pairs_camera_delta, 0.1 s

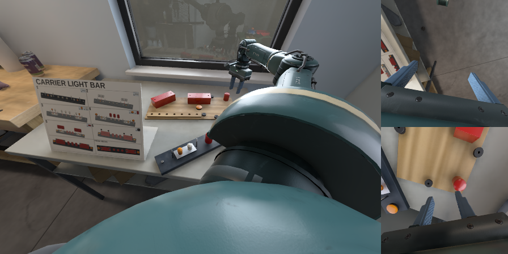R 254 -216 728, -3 71 70, -48 -62 61, 46. L -498 116 149, 0 70 72, -62 56 -55, 110. Base. Head -52 46. Camera 473, 0 -70 -72

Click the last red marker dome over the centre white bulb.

R: position x=-22 y=-16 z=+24 rotation rx=+1.3 ry=+1.1 rz=-1.1 | L: position x=+0 y=+0 z=+0 | base forward=+0 left=+0 turn_left=+0.0
